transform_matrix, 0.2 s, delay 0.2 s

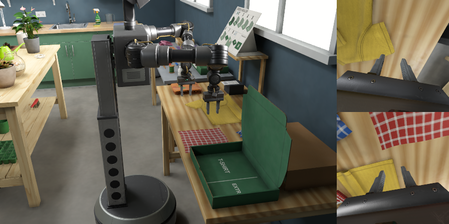R 486 -153 903, 0 0 -100, -100 0 0, 44. L 393 162 902, 0 0 -100, -100 -1 0, 45. Base. Camera -3 -1778 1658, 13 90 -41, 99 -15 -2
right matrix: 0.005 -1.000 0.000 0.486 -1.000 -0.005 -0.002 -0.153 0.002 0.000 -1.000 0.903; gripper: 0.044
left matrix: 0.006 -1.000 0.002 0.393 -1.000 -0.006 0.002 0.162 -0.002 -0.002 -1.000 0.902; gripper: 0.045
base: 0.000 0.000 0.000

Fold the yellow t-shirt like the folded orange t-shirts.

right matrix: 0.005 -1.000 0.003 0.486 -1.000 -0.005 -0.003 -0.153 0.003 -0.003 -1.000 0.898
left matrix: 0.006 -1.000 0.000 0.395 -1.000 -0.006 0.002 0.162 -0.002 0.000 -1.000 0.897
